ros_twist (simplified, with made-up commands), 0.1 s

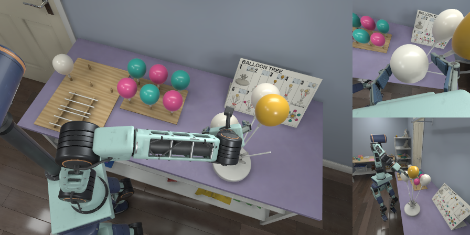R 578 24 433, 40 51 -76, 92 -24 32, 118. Base. Camera 244 -297 1225, 19 45 -87, 95 -31 5

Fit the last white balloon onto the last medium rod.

twist: {linear: {x: -0.002, y: -0.010, z: 0.015}, angular: {x: 0.00, y: 0.00, z: 0.00}}
gripper: {position: 0.118}
cmd_vel: {linear: {x: 0.000, y: 0.000}, angular: {z: 0.00}}
